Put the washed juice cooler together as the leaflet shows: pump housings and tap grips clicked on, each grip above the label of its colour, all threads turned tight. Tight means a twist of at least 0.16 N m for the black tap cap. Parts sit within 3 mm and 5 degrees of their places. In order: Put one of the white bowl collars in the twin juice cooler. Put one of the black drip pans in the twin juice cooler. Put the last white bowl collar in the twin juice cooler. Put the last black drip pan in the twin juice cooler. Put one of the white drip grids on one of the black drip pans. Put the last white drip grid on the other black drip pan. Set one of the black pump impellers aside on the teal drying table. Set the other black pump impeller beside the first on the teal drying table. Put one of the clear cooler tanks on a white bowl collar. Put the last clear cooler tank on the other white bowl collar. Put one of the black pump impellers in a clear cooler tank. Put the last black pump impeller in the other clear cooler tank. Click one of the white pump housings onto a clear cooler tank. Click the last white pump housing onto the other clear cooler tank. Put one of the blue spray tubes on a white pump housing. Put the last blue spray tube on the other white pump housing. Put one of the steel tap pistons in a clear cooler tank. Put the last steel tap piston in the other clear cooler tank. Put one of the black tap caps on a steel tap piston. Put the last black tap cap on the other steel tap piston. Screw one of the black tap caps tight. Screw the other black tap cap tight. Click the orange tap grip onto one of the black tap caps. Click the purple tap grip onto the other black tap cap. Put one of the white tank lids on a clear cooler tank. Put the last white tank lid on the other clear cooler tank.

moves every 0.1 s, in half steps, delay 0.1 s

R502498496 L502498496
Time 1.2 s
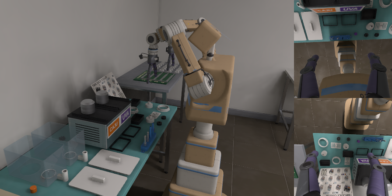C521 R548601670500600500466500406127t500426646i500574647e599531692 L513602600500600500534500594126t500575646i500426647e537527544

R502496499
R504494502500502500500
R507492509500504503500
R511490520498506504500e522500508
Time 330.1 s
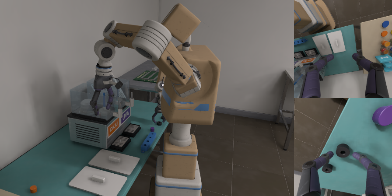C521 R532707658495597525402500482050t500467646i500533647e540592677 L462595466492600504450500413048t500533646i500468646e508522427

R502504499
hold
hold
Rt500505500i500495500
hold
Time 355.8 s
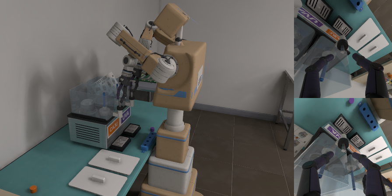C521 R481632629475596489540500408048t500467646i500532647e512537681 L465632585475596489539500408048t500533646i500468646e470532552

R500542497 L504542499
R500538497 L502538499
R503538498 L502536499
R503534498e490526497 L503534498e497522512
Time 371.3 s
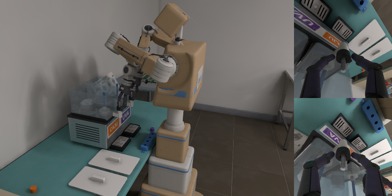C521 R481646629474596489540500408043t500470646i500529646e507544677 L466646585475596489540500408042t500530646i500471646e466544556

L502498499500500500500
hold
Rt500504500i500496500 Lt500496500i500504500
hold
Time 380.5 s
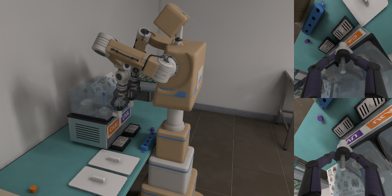C521 R481646628488596525411501454035t500474646i500525646e499547651 L465646584488596525411501454034t500526646i500475646e455542530

R503498500501498502500t500503499i500496499 L503498500500498500500t500497499i500505499
R503498500501496502500t500499500i500499500 L503498500500494500500t500499500i500501500e505496509
R503498500500476500500t500498500i500502500 L503498500500476500500t500502500i500498500
R504498502500446500500t500497500i500504500 L504498502498448501500t500503500i500497500
R505498503500420500500e508484532 L505496503498420501500t500503500
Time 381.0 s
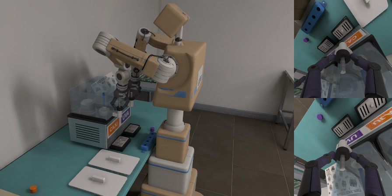C521 R480646628485596524415500447037t500472646i500525647e499547652 L465646584486596524415501447036t500526646i500473647e456542532

R505498506500398500500 L505496506500398500500
R505496506499386498500 L505498506500386500500e533504576
R505496506499382498500i500501500 L504498505500380500500i500499500e533510571
R504496505498390501500 L504498505498388501500t500501500
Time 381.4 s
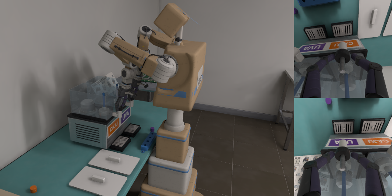C521 R481646628474596509469501405043t500470646i500529647e502543661 L465646585475596509468501405041t500529646i500471646e462541546

R502498503498406501500e526504574 L502498503498404501500
R503498500500432500500 L503498500500432500500
R502496499500468500500 L503498498501470502500
L502498496
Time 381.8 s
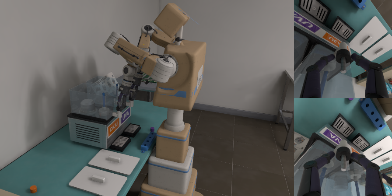C521 R481646629474596490537500407043t500470646i500529647e506543676 L465646585475596490537500407043t500530646i500470647e466545555

R502498496
hold
hold
Rt500505500i500495500 Lt500496500i500505500
R502498499500504500500t500507498i500489497 L502498499500504500500
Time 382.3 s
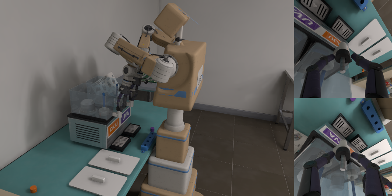C521 R481646629474596489540500408043t500470646i500529647e507544677 L465646585474596489540501408043t500530646i500470647e466545556

R502498496500520500500t500504500i500496500 L503498498500520500500t500496500
R502498496500542500500t500507498i500488497 L502498496500542500500t500494499i500510498
R502496496502576499500t500513496i500480493 L501498494502576499500t500486496i500521493e489482470
R502498493502604499500t500516495i500475491 L499498493500604500500t500482493i500527489
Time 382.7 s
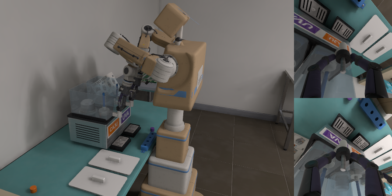C521 R481646629473596492525500403036t500474646i500526646e506544674 L465646585473596493525500403036t500527646i500474647e465544555

R501498492501618502500t500514496i500478493e476500412 L498496491500618500500t500484495i500521492
R498496491501622502500 L497496492500620500500t500485496i500520494
R498496494500620500500t500513496i500481494 L496496495500620500500t500487497i500518495
R499496496500608500500t500512497i500483495 L496496495500608500500t500488497i500517495e470506417
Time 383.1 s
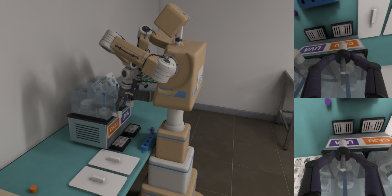C521 R481646628477596515446500416034t500474646i500524646e501544657 L465646585477596515446500416034t500526645i500475646e460541542

R500496497501570502500t500511497i500485496 L497496500503570500500t500490497i500516495
Rt500510497i500486496 Lt500492498i500514496
R503498500498504501500t500510497i500488496 L501496502500504500500t500494498i500512496
Rt500509498i500489497 Li500511497
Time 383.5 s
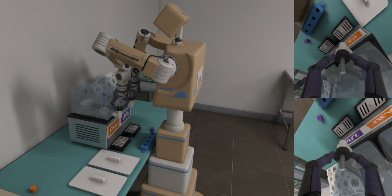C521 R480646628487596526411501454035t500473646i500524646e499547651 L465646584488596525411501454034t500525646i500474647e456542531

Rt500508498i500490497 Lt500495498i500510497
Rt500506499i500493498 Lt500496499i500508498
R503496500500496500500t500502499i500497499 L501496502500496500500t500499500i500503500
R503496500500488500500t500499500i500501500 L503496500500488500500t500501500i500499500
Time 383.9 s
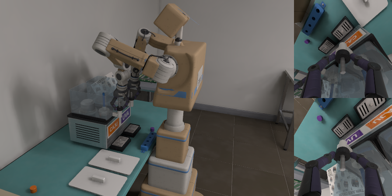C521 R480646628487596525411500454035t500473646i500525646e499547651 L465646584488596525411501454035t500526646i500474647e456542531

R503498500500462500500t500497500i500503500 L504496502500462500500t500503500i500497500
R504498502500432500500t500497500i500503500e507482522 L505498503498432501500t500503500
R505498506500408500500 L507498505498408501500
R508496507500392500500 L505498506500392500500i500499500e534498578
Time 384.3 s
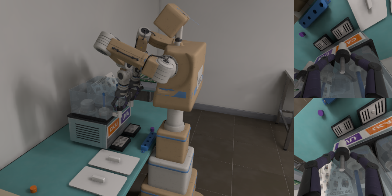C521 R480646628481596521428500431041t500470646i500527646e500545654 L465646584482596520427501431041t500528646i500471647e458541537

R505498506500384500500t500501500i500502500 L504498505500384500500t500501500
R504498505498388501500 L504496505498386501500
R502498503500398500500e525504583 L502498503498398501500
R501496502500414500500 L502498503500414500500
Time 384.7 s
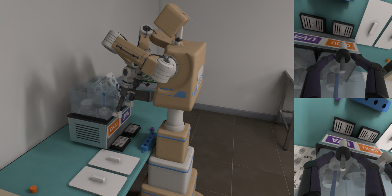C521 R481646628472596500500500400043t500470646i500529646e503543668 L465646585473596500500500400043t500530646i500470647e464542551

R500496500500450500500 L502498499501450502500
Rt500499500
hold
R503498498500500500500 L503498498500500500500
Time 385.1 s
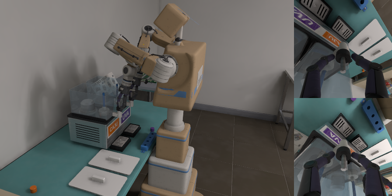C521 R481646629474596489540500408043t500470646i500530646e507544677 L465646585475596489540501408043t500530646i500470647e466545555

hold
hold
Rt500505500i500495500 L502498499500502500500t500495500i500505500
R502496496500504500500 L500498497500506500500t500493498i500512497
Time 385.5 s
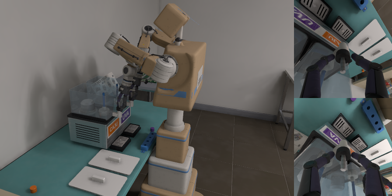C521 R481646629474596489540500408044t500469646i500530646e507544677 L465646585475596489540500408043t500530646i500470647e466545556

R502496496500520500500t500501500i500499500 L502496496500520500500t500496500i500504500
R502498496500542500500t500506498i500490497 L502496496500542500500t500493498i500511497e497484487
R503498495500576500500t500513495i500480493e480492439 L501498494500576500500t500487497i500519494
R502498493502604499500t500517494i500474490 L501498492500602500500t500486495i500521492
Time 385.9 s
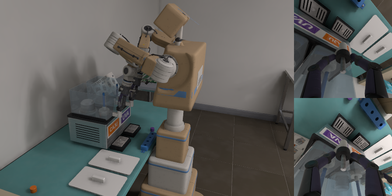C521 R481646629473596493525500403038t500473646i500527646e506544674 L465646585473596493525500403035t500527646i500474647e466543554

R499498493502618499500t500515495i500477492 L501496492500616500500t500486496i500519494
R498496491501622502500t500515495i500476492 L499498493502620499500t500488497i500517495
R498496494501618502500t500515496i500478493e485514436 L498498494502618499500t500490498i500515496e463500412
R499496496500608500500i500479493 L498496494500608500500t500491498i500514496
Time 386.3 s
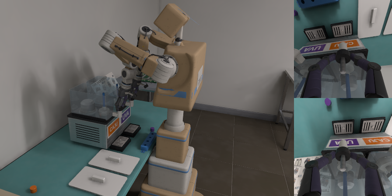C521 R481646628477596515446500416033t500475645i500524645e501544657 L465647585477596515446500416033t500525645i500476646e460541542

R500496497500570500500t500514496i500481494 L499496498501570502500t500492498i500513496
R502498499501526502500t500513496i500483495 L500498500500526500500t500494499i500511497
Rt500511497i500485496 Lt500496499i500509498
R503496500498500501500t500510497i500487496 Lt500497499i500508498
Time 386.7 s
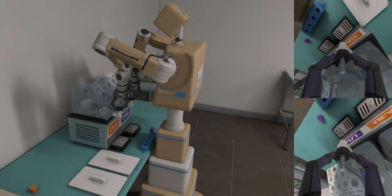C521 R480646628488596526411501454034t500474646i500524646e499547651 L465646584488596525411501454034t500525646i500474647e456542531

Ri500488496 L503498500t500497499i500506498
Rt500509498i500488497 Lt500498499
Rt500506498i500492498 Li500504499
R503498500500496500500t500502499i500497499 L503498500500498500500t500499500i500502500
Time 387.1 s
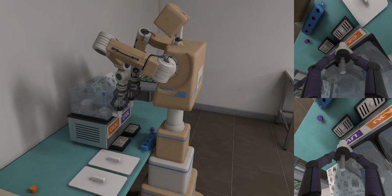C521 R480646628487596525411500454034t500474646i500524646e499547651 L465646584488596524411501454035t500526646i500474647e456542531

R503498500500488500500t500499500i500501500 L503496500500490500500t500501500i500499500
R503498500500462500500t500497500i500503500 L503496500500462500500t500503500i500497500
R504498502500432500500i500503500e507484522 L504498502500432500500t500504500i500497500
R507496505500406500500 L507498505498406501500t500503500i500498500
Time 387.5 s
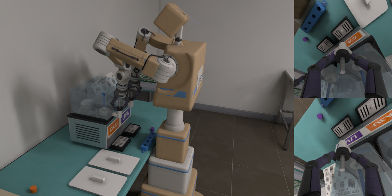C521 R480646628484596523418501443038t500471646i500526646e499546652 L465646584485596523418501443039t500527646i500472647e457541533

R505496506500392500500 L505498506498390501500e535498582
R505498506498386501500i500501500 L505496506500384503500e534502575
R504498505498386501500i500501500 L504496505501384502500e529514562
R504498505500396500500i500501500 L504498505500396500500
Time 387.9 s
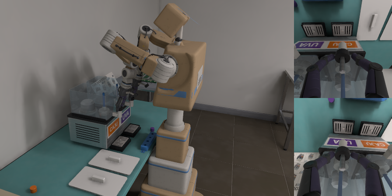C521 R481646628473596506480500402042t500470646i500528646e502543663 L465646585473596506479500402043t500530646i500470647e463541549

R502498503500416500500i500501500 L502498503500416500500
R500496500500450500500 L502498499500452500500
hold
L502498496500498500500
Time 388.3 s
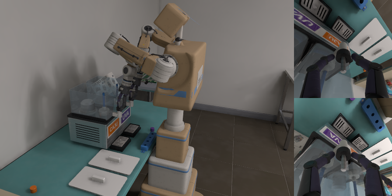C521 R481646629474596489539500408043t500470646i500529646e507544677 L465646585475596490539500408043t500530646i500470647e466545555

hold
R503498498t500504500i500496500 Lt500495500i500505499
Rt500507499i500490498
R502498499500504500500t500504500i500496500 L502498499501504502500t500499500i500502499
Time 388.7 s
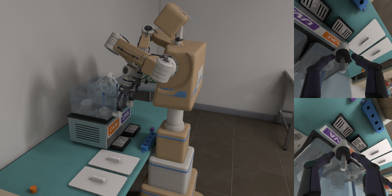C521 R481646628474596489540500408042t500471646i500529646e507544677 L465646585475596489540500408042t500529646i500471647e466545556

R503498498500520500500t500507498i500489497 L503498498501520502500t500494498i500511497
R502498496500542500500t500514496i500479493e488494466 L502498496500542500500t500486495i500521493e498486488
R502498493500576500500t500517494i500473490 L501498494500576500500t500481493i500528489
R502498493502604499500t500515495i500477492 L501496492500604500500t500482494i500526490
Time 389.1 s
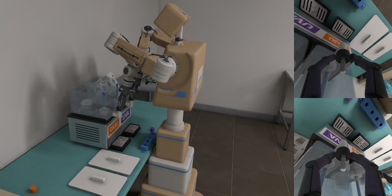C521 R481646628473596493525500403034t500475645i500525646e505543674 L465647585473596493525500403034t500526645i500475646e466544555

R499498493502616499500i500478493 L501496492500616500500i500524492
R499498493500618500500t500513496i500481494e483508424 L499498493500616500500t500484495i500523492e466494425
R498498494501620502500t500512497i500483495 L498496494500620500500t500486496i500522493
R499496496501612502500t500511497i500484496 L498496494500610500500t500487496i500520493
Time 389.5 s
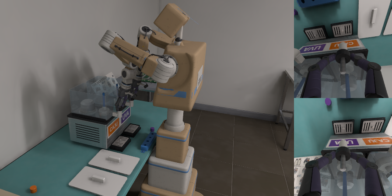C521 R481646628477596515447500415033t500475645i500524646e501544657 L465647585477596515447500415033t500525645i500476646e460541543

R500498497500570500500t500511497i500485496 L499498498500568500500t500488497i500519494
R502498499498528501500t500510497i500486496 L500496500500528500500t500489497i500518495
Rt500509498i500488497 Lt500490497i500517495
Rt500508498i500490497 Lt500491497i500516495
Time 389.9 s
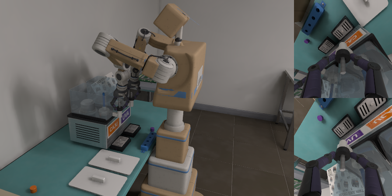C521 R480646628488596525411501454034t500474646i500524646e499547651 L465647585488596525411501454033t500525645i500475646e456542531

Lt500492498i500515496
Rt500507498i500491498 Li500514496
R502498499500498500500t500504499i500495499 L502498499500498500500t500496499i500507498
R502498499500494500500t500501500i500499500 L502498499500494500500t500499500i500501500
R503498500500476500500t500498500i500502500 L503498500500476500500t500502500i500498500e507496522
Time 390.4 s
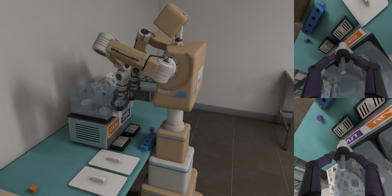C521 R480646628487596525411500454035t500474646i500525646e499547651 L465647585488596525411501454034t500525646i500475646e456542531

R504498502500448500500t500497500i500504500 L504498502498448501500t500503500i500497500
R505498503500418500500 L505498503498418501500i500498500
R505498506500396500500e513482548 L507498505500398500500e530498573
R505498506500386500500e517482566 L507498505500386500500e535500577
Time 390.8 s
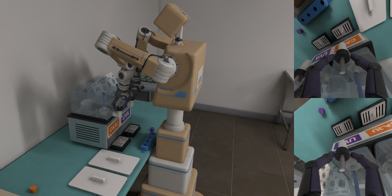C521 R480646628480596519434501425041t500470646i500528646e500545655 L465647584480596519433501426040t500528646i500471646e458541539

R505496506498384501500e522494582 L504496505498382501500t500501500
R504496505498390501500i500501500e525502590 L502496503498388501500
R502498503500406500500 L502498503500406500500t500501500i500499500
R500498500500432500500 L503498500501432502500t500501500
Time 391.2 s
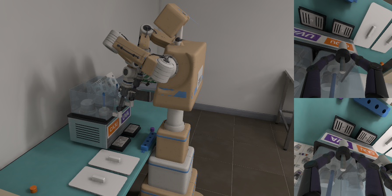C521 R481646628472596497510500401043t500470646i500529646e504543670 L465646585473596497510500400041t500529646i500471646e465542553

R500496497500470500500 L502498499501470502500
L502498496500492500500
hold
R502498499500500500500
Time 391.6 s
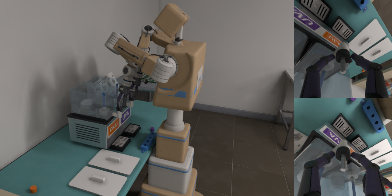C521 R481646628474596489540500408043t500470646i500529646e507544677 L465646585475596489540500408043t500530646i500470646e466544556

hold
hold
Rt500503499i500496499 Lt500496500i500505500
R503498498500504500500t500513496i500481495 L502498499500504500500
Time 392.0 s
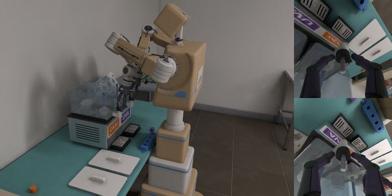C521 R481646629474596489540500408043t500470646i500529646e507544677 L465647585475596489540500408043t500530646i500470646e466544556

R503498498500520500500t500504499i500495499 L502498499500520500500t500499500i500501500
R502498496500542500500t500512497i500482495 L502498496500542500500t500493498i500510497
R502496496502574499500t500521493i500470488e480492439 L502498493500574500500t500485496i500521493
R502498493502604499500t500521492i500468486 L502498493500604500500t500479493i500530488
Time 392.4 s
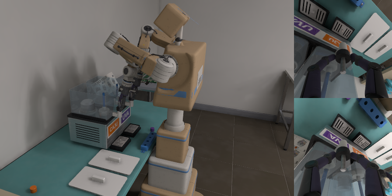C521 R481646629473596494519500402034t500475645i500525646e505544674 L465647585473596495519500402035t500526645i500474646e466544554

R501498492501618502500t500520493i500469488 L499496493503618500500t500482494i500527490e472482436
R499496493501622502500t500518494i500473490 L499496493502620499500i500525491
R498496494500620500500t500516495i500476492 L498496494500618500500t500485496i500522493
R498498494500612500500t500514496i500479493e489518450 L499496496500612500500t500487496i500520494
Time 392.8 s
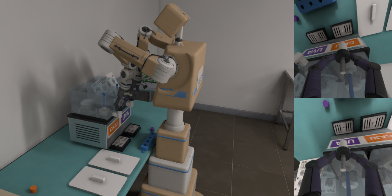C521 R481646628478596518438501422033t500475645i500525646e501544657 L465647585479596517438500422033t500525645i500475646e460541543

R499498496501570502500t500513496i500481494 L500496497501570502500t500488497i500518495
Rt500512496i500483495 Lt500490497i500517495
R503498500498504501500t500512497i500485496 Lt500492498i500515496
Rt500511497i500487496 Lt500493498i500513496
